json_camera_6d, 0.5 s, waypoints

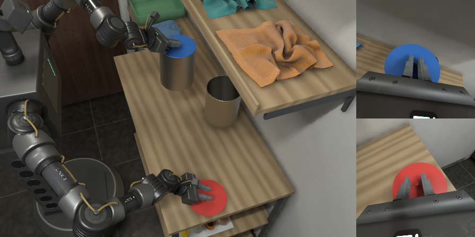R 117 298 1253, 80 32 51, 9 78 -62, 29. L -6 -295 1233, 76 -4 65, 50 67 -54, 13. Camera 1207, -1 -62 -78
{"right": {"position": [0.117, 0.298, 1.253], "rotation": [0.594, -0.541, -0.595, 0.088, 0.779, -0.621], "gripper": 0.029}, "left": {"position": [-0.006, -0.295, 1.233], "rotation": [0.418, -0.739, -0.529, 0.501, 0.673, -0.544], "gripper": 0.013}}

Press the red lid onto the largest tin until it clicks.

{"right": {"position": [0.116, 0.297, 1.252], "rotation": [0.593, -0.542, -0.596, 0.088, 0.779, -0.620], "gripper": 0.029}, "left": {"position": [0.143, -0.273, 1.224], "rotation": [0.470, -0.519, -0.714, -0.084, 0.779, -0.622], "gripper": 0.000}}
